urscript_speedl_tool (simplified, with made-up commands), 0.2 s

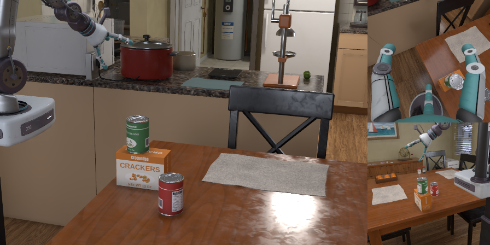R -232 291 1790, 53 59 61, 45 41 -79, 119, tips 0 -69 123, 59 34 123, -59 34 123. Camera 1538, 1 29 96, 100 -2 0

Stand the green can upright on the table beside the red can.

speedl(in_tool([-0.002, 0.002, 0.000, 0.00, 0.00, 0.00]), a=5)
rq_move(0)
set_thumb([0.000, 0.000, 0.000])
set_index([0.000, 0.000, 0.000])
set_middle([0.000, 0.000, 0.000])
